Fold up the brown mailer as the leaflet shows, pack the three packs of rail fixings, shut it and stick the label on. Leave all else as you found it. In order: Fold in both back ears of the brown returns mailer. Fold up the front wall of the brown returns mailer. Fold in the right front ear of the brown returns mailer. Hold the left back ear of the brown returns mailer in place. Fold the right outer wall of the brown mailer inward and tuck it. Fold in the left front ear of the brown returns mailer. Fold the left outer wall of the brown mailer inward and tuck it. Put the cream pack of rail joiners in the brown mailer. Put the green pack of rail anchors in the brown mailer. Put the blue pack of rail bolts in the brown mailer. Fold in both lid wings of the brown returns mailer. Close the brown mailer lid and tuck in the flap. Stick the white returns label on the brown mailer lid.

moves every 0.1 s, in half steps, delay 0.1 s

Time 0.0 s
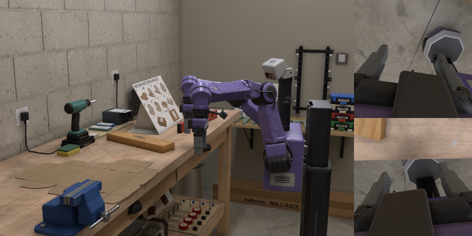C513 R513634770500600500522500598094e576601820 L520627664500600500522500598094e588580713

hold
R500498500 L500498500
R500490500e500490500 L500490500e500490500
R500478500e500480500 L500478500e500480500
R500464500e500464500 L500466500e500464500
R501452501e500452500 L500452500e500452500
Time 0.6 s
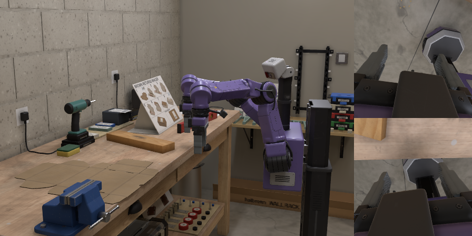C513 R513632770500600500522500598094e576600820 L520626664500600500522500598094e588579713

R501442501e501444499 L500442500e500444500
R500430500e503438494 L500430500e500440497
R500428500e501438493 L500428500e500438497
R500430500e501438496 L501430501e501438499
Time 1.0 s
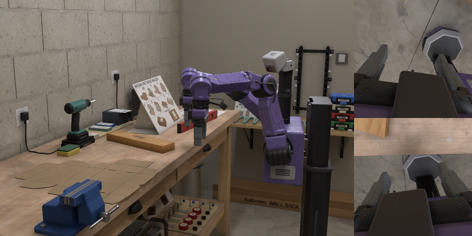C513 R513622770500600500522500598094e577590819 L520615664500600500522500598094e588569712

R500436500e500438497 L501436501e501438499
R500438500e500438500 L501438501e500438500
R500438500e500438500 L500438500e500438500
R500436500e500438500 L500436500e500438500
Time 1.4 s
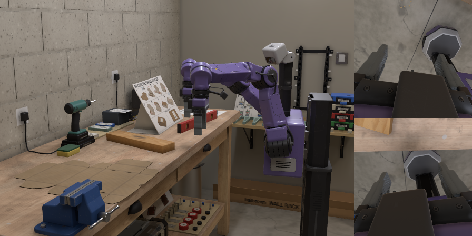C513 R513612770500600500522500598094e577581819 L520606665500600500522500598094e589560712

R501440499e500438500 L500438500e500438500
R500438500e500438500 L500438500e500438500
R500438500e500438500 L500438500e500438500
R500438500e500438500 L500440500e500438500
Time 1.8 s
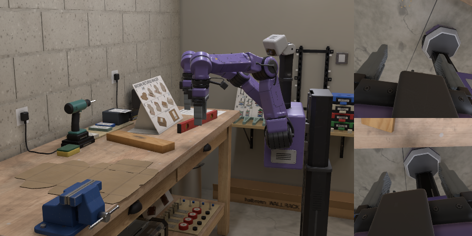C513 R513603770500600500522500598094e577572819 L520596664500600500522500598094e589551712

R500438500e500438500 L500438500e500438500
R500438500e500438500 L500438500e500438500
R500438500e500438500 L500438500e500438500
R500438500e500438500 L500438500e500438500
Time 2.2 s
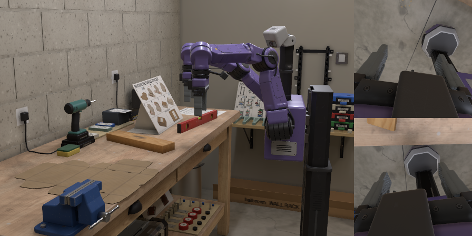C513 R513594770500600500522500598094e577563819 L520587664500600500522500598094e588541712

R500440500e500438503 L500440500e500438500
R500438500e500438500 L501436501e500438500
R501438501e501438501 L501438501e500438500
R501438501e500438500 L501438501e500440500
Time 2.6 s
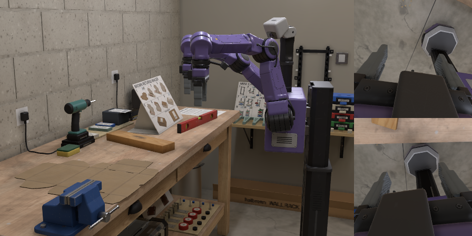C513 R513585770500600500522500598094e577554819 L520578664500600500522500598094e589532712

R501440501e500440500 L500440500e500440500
R500442500e499442501 L500442500e500440500
R500448500e497442506 L500448500e500440503
R500458500e497448508 L500458500e499446504
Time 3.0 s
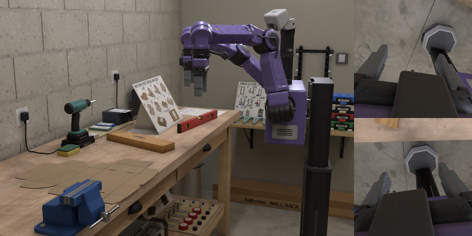C513 R513577770500600500522500598094e577547819 L520570664500600500522500598094e589526712

R500472500e497462508 L500472500e499460504
hold
hold
hold
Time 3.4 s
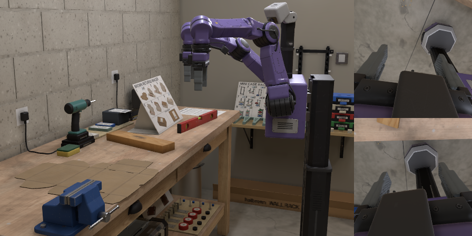C513 R513573770500600500522500598094e576540820 L520566664500600500522500598094e588518713

hold
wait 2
R497500500501500504500
R492502500503502508500
R484504499504504513500
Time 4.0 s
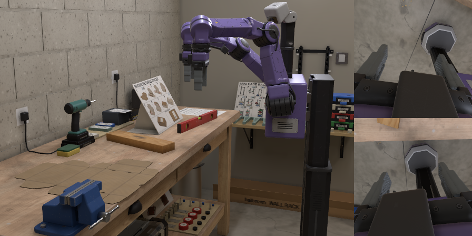C513 R512573770499600501522500598094e576540820 L520566664500600500522500598094e588518713

R477506497506506517500
R470506496507506524500e508492497
R462508493507508530500e511488497
R455506489506508537500e513486499
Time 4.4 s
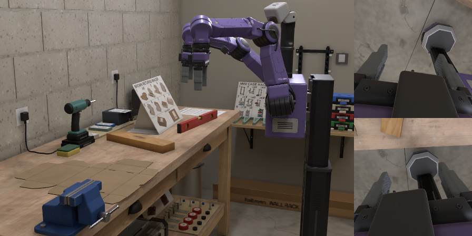C513 R508574770488599504525499597094e577539820 L520566664500600500522500598094e588518713

R450504482503508542500e513486501
R446500472500508548500e514486503
R443498463496508552500e516486504
R443494452490506555500e517484503
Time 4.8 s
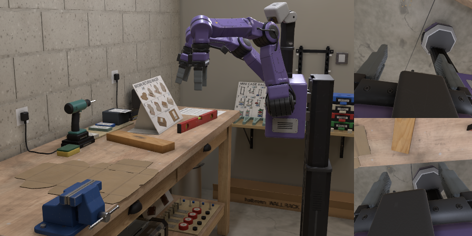C513 R501574766467594506529504596094e579537820 L520566664500600500522500598094e588518713

R446490441482502558500e518482504
R449484429475500559500e520482506
R455476418466496559500e521482507
R460468410458492559500e520482508
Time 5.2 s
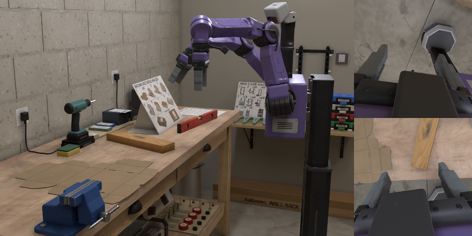C513 R493573757441581498527522594094e581535820 L520566664500600500522500598094e588519713

R463456407449486559500e520482514
R469440407442482558500e518484521
R475422412435474557500e516486527
R483406421432468554500e514490534
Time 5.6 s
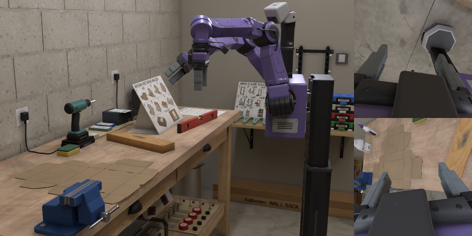C513 R488567745423560478513548587094e584533821 L520566664500600500522500598094e588518713

R494396432432458548500e511494542
R510394445435448540500e510498549
R530404459442438530500e507502555
R549426473455432517500e506506559
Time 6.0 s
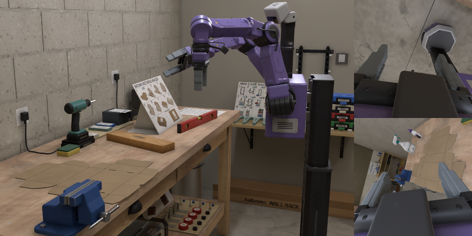C513 R487550734421523443478576562094e586532828 L520566664500600500522500598094e588518713

R565458489470428504500e506508562
R579498506487426490500e504512561
R585538525504430476500e504514561
R588576548521436465500e507514558
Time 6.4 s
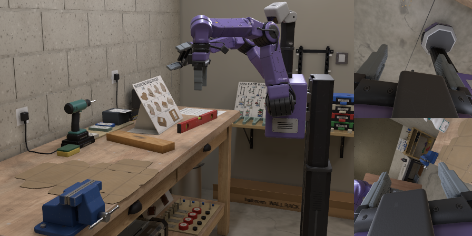C513 R495545733443513419460582541094e586532835 L520566664500600500522500598094e588518713

R585606571537446455500e507514555
R579630596551458449500e507516552
R571644619561470445500e507516549
R558650643571484443500e509516545
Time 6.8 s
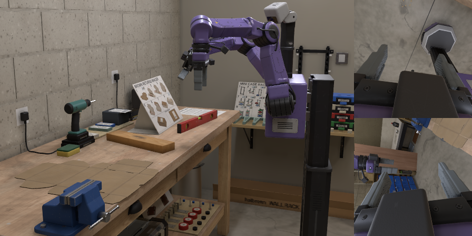C513 R509562744475541412468582547094e588535845 L520566664500600500522500598094e588518713

R547648660576496446500e508516542
R537638675581506450500e508516540
R528626684581516456500e508514537
R521610685578522462500e508514534
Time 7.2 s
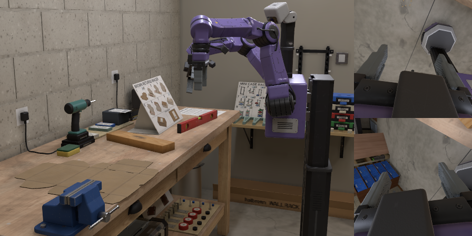C513 R516583768491575435487564576094e589537852 L520566664500600500522500598094e588518713

R517592681574526469500e508512528
R511576673571528475500e508512525
R509558661565530480500e507510521
R506544641557528486500e506510520
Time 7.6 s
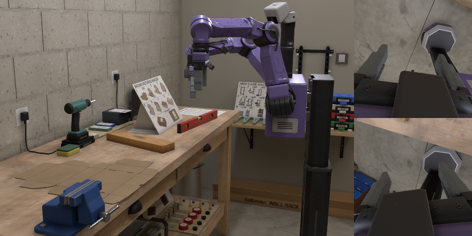C513 R518596794497594466506534594094e591539857 L520566665500600500522500598094e588518713

R504532623548526489500e506508517
R503524599540520494500e504506513
R501516578530516496500e503504508
R501510552521510499500e501504504
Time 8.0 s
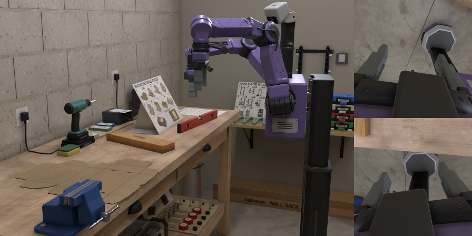C513 R518600810498599488519512598094e592540859 L520566664500600500522500598094e588518713

R501504530513506499500
hold
hold
hold
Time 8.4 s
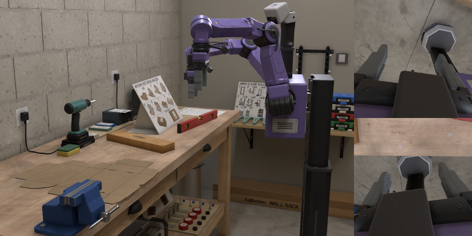C513 R518601814499600493521507597094e592541859 L520566664500600500522500598094e588519713

hold
L499504501
L496514507500500494500e494498494
L489532514500500489500e486500489
L483554525500498480500e476500479
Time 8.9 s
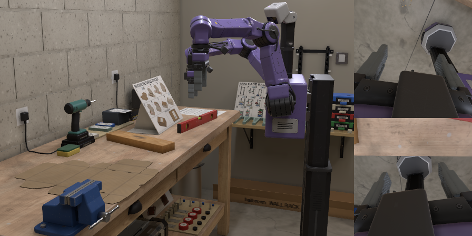C513 R518600814498600494521507598094e592540859 L520567665502600500522500598094e588519712

L476578535499498473500e467504470
L472596548496500467500e459506462
L472612562494502463500e450510453
L470620578492504463500e445514448
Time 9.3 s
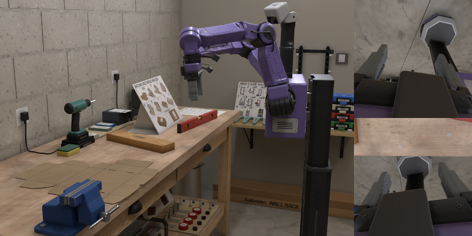C513 R518601814499600494521507598094e592540859 L516580671517599499521498598094e582519707

L472624591489506466500e441520441
L475622605489510472500e439524436
L477614616489512477500e438530432
L479600629490512487500e439534428
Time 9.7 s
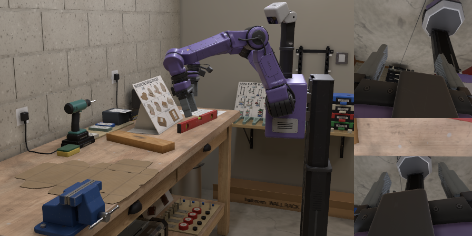C513 R518601814499600494521507598094e592540859 L512596683532594493524499597094e575521701

L480584636493512499500e443538426
L479564640497510508500e448542425
R500500500 L479542640503508520500e453544425
L477518636508504525500e459544425
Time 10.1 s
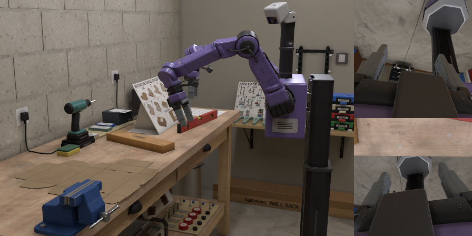C513 R518601814499600494521507598094e592540859 L508610705533593486531503595094e565528688

L476496629514498531500e467544428
L476476617518494533500e472544432
L476464603523490534500e477542438
L476454586521488533500e483538443
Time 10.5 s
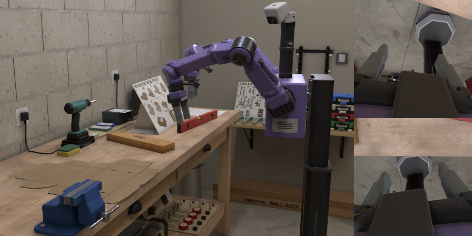C513 R518601814499600494521507598094e592540859 L505609724518598493529501596094e560535678

L476452569521486530500e489534452
L480456554518488524500e492528460
L486464537516490518500e496522470
L492476523511494511500e497514480
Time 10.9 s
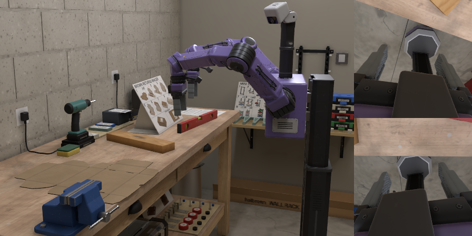C513 R518601814499600494521507598094e592540859 L501602733504600503523496597094e558539672

L494486511
hold
hold
hold
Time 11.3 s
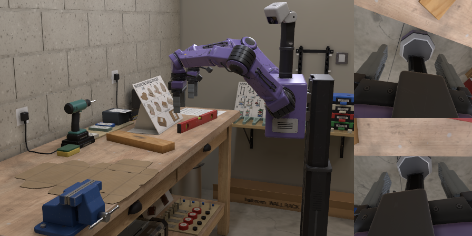C513 R518601814499600494521507598094e592540859 L501601734501600506522494597094e558540671

hold
B500500503
B500500509
B500500518
B500500527
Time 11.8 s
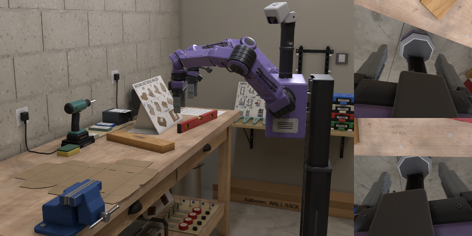C513 R517601812499600493519507598094e590540858 L501601732501600506520494598094e560540669

B500500536
L501500496 B500500545
R500498497 L501500496500498500500 B500500553
B500500560
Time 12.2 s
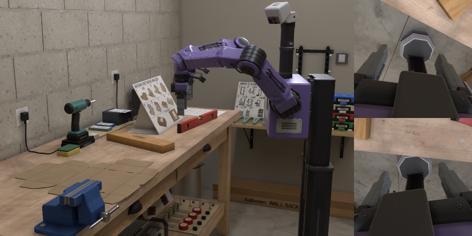C513 R511601798499600493508507599094e578540852 L505601716501600506508494599094e571540661

B500500566
R500500497 B500500572
B500500577
B500500582
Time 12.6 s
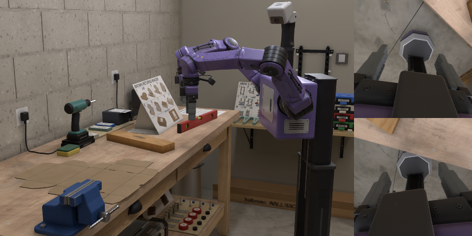C513 R506601773501600493488507599094e561540839 L515601692499600506488494599094e590540651

L501498499 B500500585
B500500588
R501498499 B500500590
B500500592
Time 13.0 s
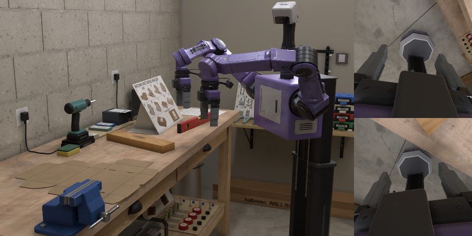C513 R506601742502600494465507593094e543540819 L534601665498600506465494593094e617540643

B500500591
B500500590
R500500500 B500500588
B500500586
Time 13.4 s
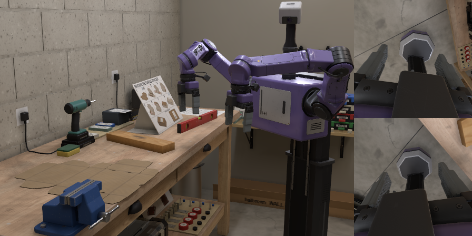C513 R513600710504600495443507582094e530540795 L560600643496600505443493582094e646540642

B500500582
B500500577
B500500571
B500500565
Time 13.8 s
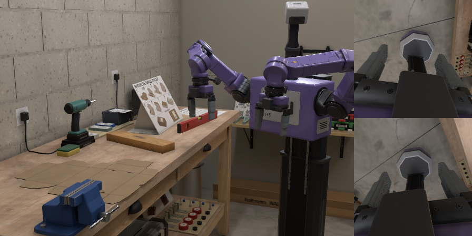C513 R526601685505600496427506568094e525540771 L586600630495600505427493568094e670540648

B500500559
R499500504 L499500501 B500500552
L499500501 B500500544
L497500503 B500500535
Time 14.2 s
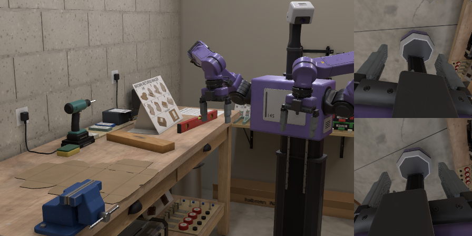C513 R537601671505600496418506557094e524540758 L604600625495600504418493557094e683540653

B500500526
B500500517
R497500503 L496500501 B500500509
B503500503
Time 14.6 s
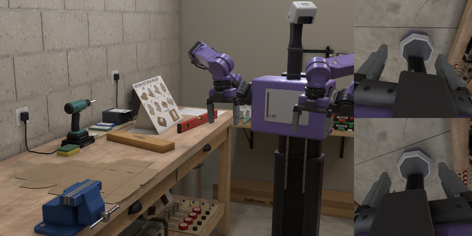C513 R543601665506600497415506551094e524540750 L612601623494600503414493551094e691540657

B508500500
B516500499
B523500499
R497502494 B531500499
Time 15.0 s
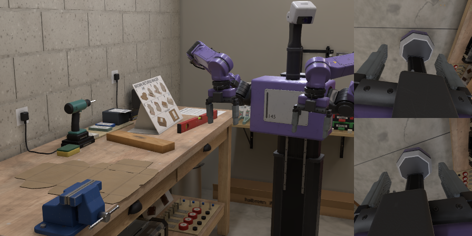C513 R540600661505600496414507551094e521540745 L610600619494600503414494551094e688540653

B538500500
B545500500
B551500500
B557500500
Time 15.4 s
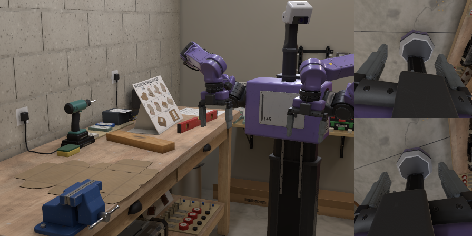C513 R531600646506600496414507551094e512540730 L601600604494600503414494551094e679540638

B562500500
B567500500
B570500500
B574500500
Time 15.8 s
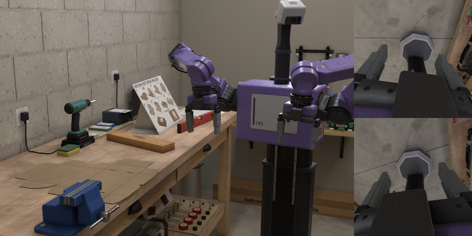C513 R519600627506600496414507551094e502540714 L589600585494600503414494551094e670540622

B576500501
B579500501
B579500500
B580500500
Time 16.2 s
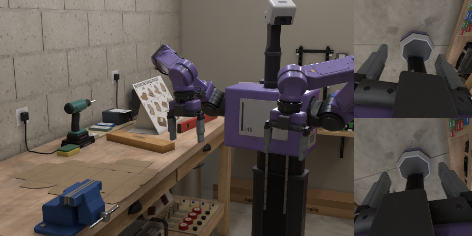C513 R502600598506600497414507551094e483540682 L571601556495600503414494551094e650540590

B579500500
B578500500
B576500500
B574500500
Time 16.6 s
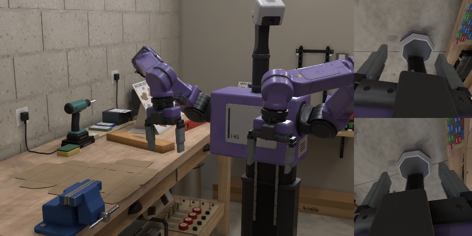C513 R485601571506600497414507551094e467540655 L555601529495600504414494551094e634540563

B570500501
B566500500
B562500500
B557500498
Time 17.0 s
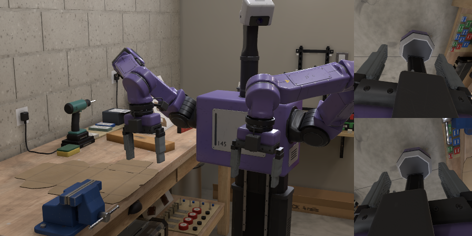C513 R473600547505600497414506551094e452540632 L543601505494600504414493551094e620540540

B551500500
B544500500
B537500500
B531500502
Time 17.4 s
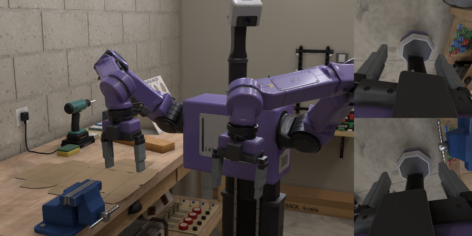C513 R461601533506600497415507552094e443540617 L531601490495600504414494551094e610540525

B524500503
B516500501
B507500498
B501500496
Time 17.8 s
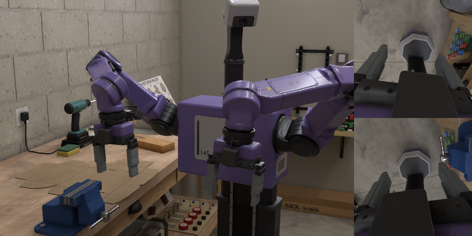C513 R458601525506600497414507551094e439540610 L528601483495600504414494551094e607540519

B499500491
B499500483
B499500474
R493504499 L494502497500502500500 B499500466
